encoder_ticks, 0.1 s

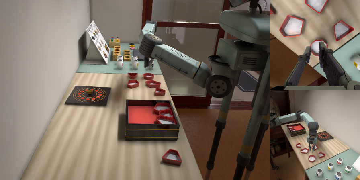R joints 23 108 92 78 71 93 -148, 487 -524 108, -1 1 -100, 72 -69 -2, 21. Torso joints 578. Base. Camera 650 952 621, -5 -90 -43, -100 3 4
2314,3278,3090,2933,2859,3106,369,21,578,0,0,2048

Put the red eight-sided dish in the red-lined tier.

2353,3246,3121,2911,2892,3068,369,21,578,0,0,2048
